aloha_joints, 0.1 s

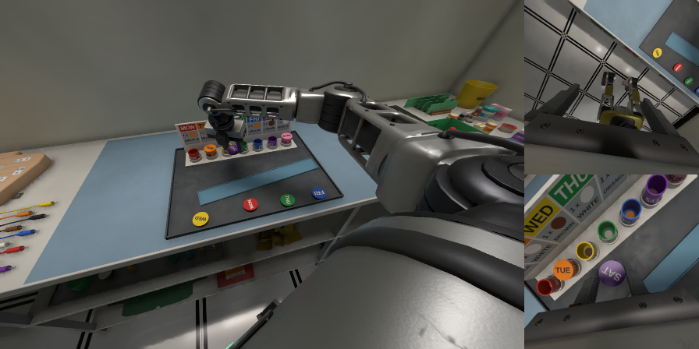R joints 78 39 -81 84 -120 91 -86, 556 -259 94, 22 -26 -94, -76 -65 -1, 44. L joints 145 43 -104 113 -44 98 -112, 305 154 373, 0 0 -100, 0 -100 0, 110. Torso joints 407. Base. Head -37 46. Camera 105 -48 462, 56 -42 -72, -60 -80 0
[2.527, 0.753, -1.809, 1.969, -0.775, 1.713, -1.951, 1.00, 1.355, 0.676, -1.412, 1.465, -2.087, 1.593, -1.503, 0.40, 0.407, 0.000, 0.000, 0.000, -0.640, 0.800]

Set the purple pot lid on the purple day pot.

[2.527, 0.753, -1.809, 1.970, -0.775, 1.713, -1.950, 1.00, 1.362, 0.811, -1.407, 1.489, -2.059, 1.512, -1.738, 0.36, 0.407, 0.000, 0.000, 0.000, -0.638, 0.799]
